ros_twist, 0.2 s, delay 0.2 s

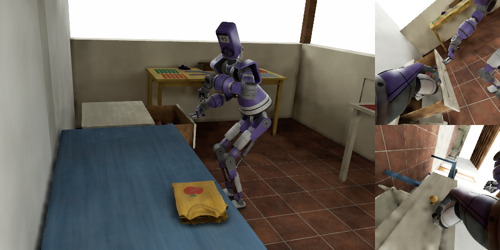R 359 -213 710, 95 -1 -31, 1 100 0, 0, tips 15 42 124, 22 51 126, 4 50 125, -13 51 121. L 353 142 934, 0 1 -100, -18 98 1, 0, tips 33 -78 94, 29 -110 121, 6 -40 64, -10 -38 59. Base. Camera 1126 2321 1560, -27 -91 -32, -96 27 5

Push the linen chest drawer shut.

right_twist: {linear: {x: 0.021, y: 0.000, z: 0.000}, angular: {x: 0.00, y: 0.00, z: 0.00}}
right_gripper: {position: 0.000}
right_thumb: {thumb_x: 0.000, thumb_y: 0.000, thumb_z: 0.000}
right_index: {index_x: 0.000, index_y: 0.000, index_z: 0.000}
right_middle: {middle_x: 0.000, middle_y: 0.000, middle_z: 0.000}
right_ring: {ring_x: 0.000, ring_y: 0.000, ring_z: 0.000}
left_twist: {linear: {x: 0.000, y: 0.000, z: 0.000}, angular: {x: 0.00, y: 0.00, z: 0.00}}
left_gripper: {position: 0.000}
left_thumb: {thumb_x: 0.000, thumb_y: 0.000, thumb_z: 0.000}
left_index: {index_x: 0.000, index_y: 0.000, index_z: 0.000}
left_middle: {middle_x: 0.000, middle_y: 0.000, middle_z: 0.000}
left_ring: {ring_x: 0.000, ring_y: 0.000, ring_z: 0.000}
cmd_vel: {linear: {x: 0.000, y: 0.000}, angular: {z: 0.00}}
